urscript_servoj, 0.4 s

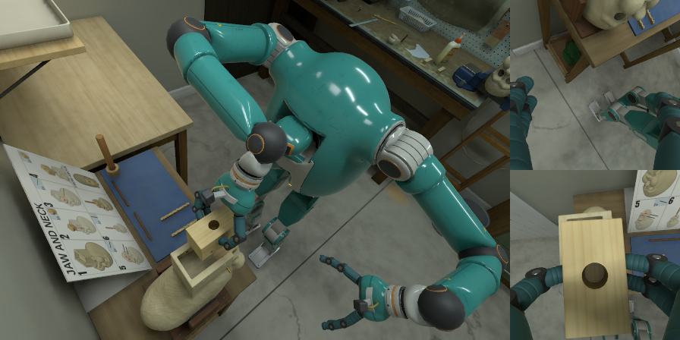R joints 116 26 -78 91 -101 83 3, 486 102 1074, 46 7 -88, 0 -100 -8, 50, tips 0 -34 134, 12 33 132, -12 33 132. L joints -12 68 32 123 -76 81 -99, 317 361 966, 26 -53 -80, -54 -77 33, 126, tips 0 75 145, 12 -74 147, -12 -74 147. Torso joints 474. Base. Camera 639 260 1620, -49 -34 -80, -75 63 20
servoj([2.0254, 0.4587, -1.3533, 1.5951, -1.7574, 1.4507, 0.0528]) # right
rq_move(153) # right
set_thumb([0.000, -0.034, 0.134]) # right
set_index([0.012, 0.033, 0.132]) # right
set_middle([-0.012, 0.033, 0.132]) # right
servoj([-0.2070, 1.1897, 0.5614, 2.1545, -1.3318, 1.4168, -1.7304]) # left
rq_move(0) # left
set_thumb([0.000, 0.075, 0.145]) # left
set_index([0.012, -0.074, 0.147]) # left
set_middle([-0.012, -0.074, 0.147]) # left
set_torso([0.474])
set_base([0.000, 0.000, 0.0000])

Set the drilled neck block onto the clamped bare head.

servoj([2.0257, 0.4374, -1.3559, 1.5476, -1.7594, 1.4429, 0.0278]) # right
rq_move(183) # right
set_thumb([0.000, -0.014, 0.125]) # right
set_index([0.012, 0.019, 0.128]) # right
set_middle([-0.012, 0.019, 0.128]) # right
